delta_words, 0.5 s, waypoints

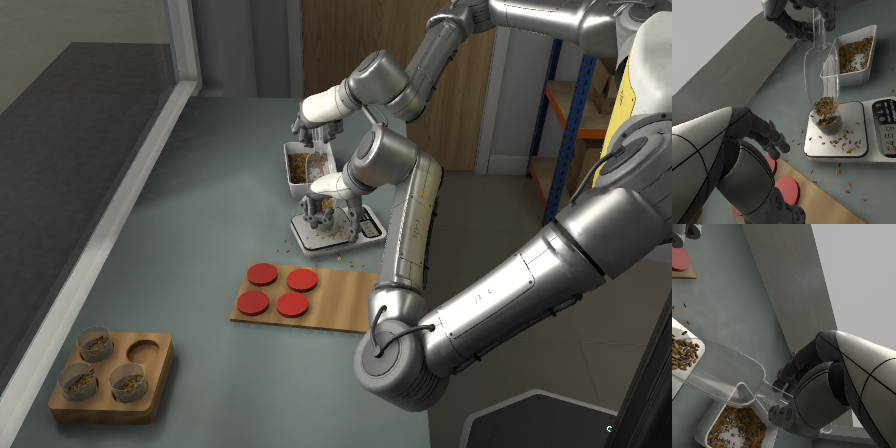R -38 681 1181, -7 84 53, -99 -1 -11, 15, tips 16 35 134, 26 66 135, 7 66 135, -11 47 60. L -2 739 953, 0 100 0, 82 0 -57, 66, tips 12 -10 134, 26 -92 136, 7 -92 135, -11 -44 71. Base. Camera 863, 0 61 79, 100 0 0

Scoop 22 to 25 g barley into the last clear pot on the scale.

R left 2 down 15 away 19 tipnear 10 tipright 1 close 14t496523491i498488496m500492497r500499500 L right 1 away 2 tipaway 0 close 1t500500500i500500500m500500500r500500500 B500500500
